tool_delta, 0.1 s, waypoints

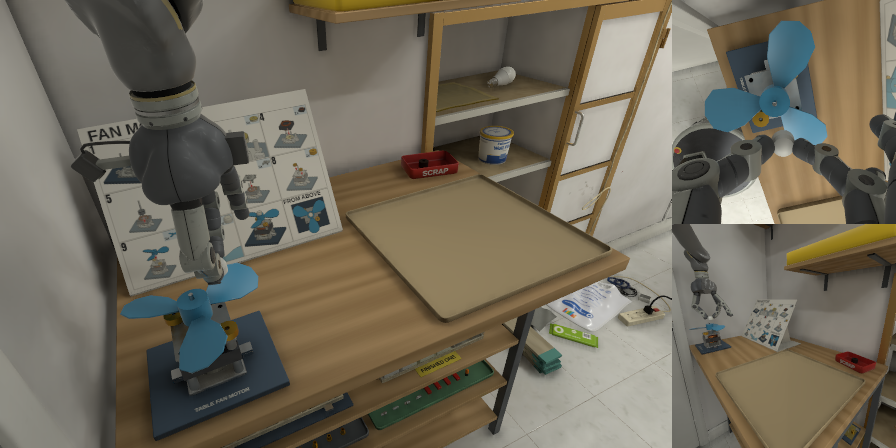R -166 296 394, 0 100 5, -15 -5 99, 17, tips 0 -22 175, 30 94 176, 0 18 177, -30 100 175. Base. Camera 488, -3 55 84, 100 5 0

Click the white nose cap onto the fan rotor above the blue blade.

R535489505500501499486t500513495i500500500m500480492r500501500 B500500501
